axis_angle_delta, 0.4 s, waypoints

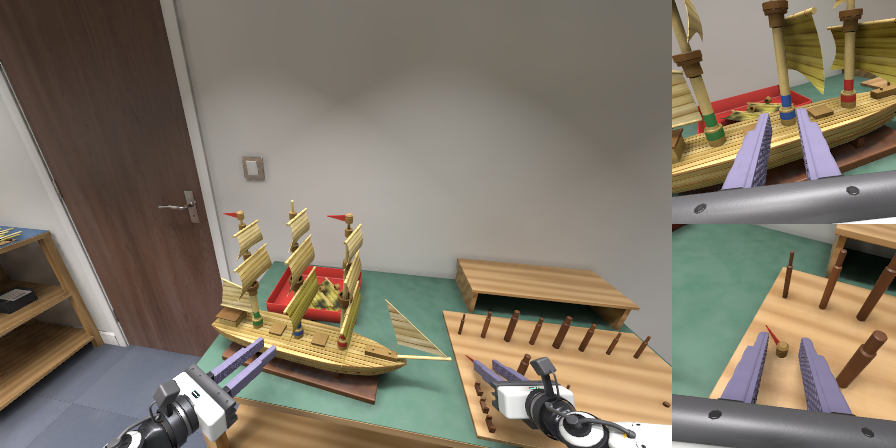R 537 -452 44, 85 -12 -51, -14 -99 1, 36. L 587 83 141, 74 -67 -9, -67 -74 0, 30. Base. Camera 162 -14 624, 91 -14 -40, -15 -99 0

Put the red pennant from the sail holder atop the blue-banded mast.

right position: 1.3 -0.1 -1.2
left position: 0.0 0.0 0.0
base: 0.0 0.0 0.0
